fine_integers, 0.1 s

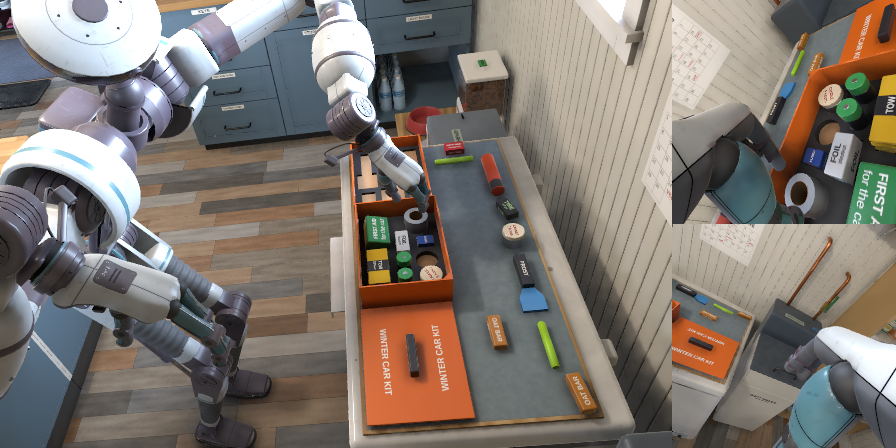R 426 -503 419, 0 -1 -100, 100 0 0, 119, tips 21 -14 152, 30 130 154, 6 130 155. L 670 112 119, 12 20 -97, -89 46 -1, 31, tips 21 -22 153, 22 -93 155, 9 -54 93. Base. Camera 801 -865 1018, -22 69 -69, 97 19 -13
42589,-50277,41870,22147,22168,-37,11900,2128,-1360,15190,2994,12960,15360,575,13027,15451,66977,11198,11912,-15182,25032,1630,3086,2129,-2234,15315,2155,-9304,15499,862,-5418,9273,0,0,0

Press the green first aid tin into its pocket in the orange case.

42616,-50302,41760,22159,22174,-49,11900,2124,-1353,15192,2996,12954,15362,572,13023,15453,65716,10611,11692,-13360,26561,1229,2515,2131,-2542,15317,2255,-8704,15499,861,-5420,9288,-2,-5,-2
